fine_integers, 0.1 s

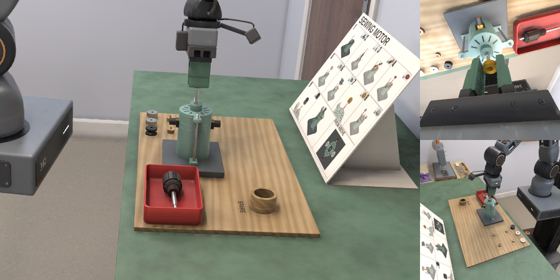R 448 98 984, 2 -17 -99, 13 -98 17, 21. Base. Camera 505 -1205 1409, -2 92 -39, 99 5 8
44762,9807,98391,29667,1938,210,2093,0,0,0

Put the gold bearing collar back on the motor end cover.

44705,9731,97984,29671,1936,211,1413,-5,1,1
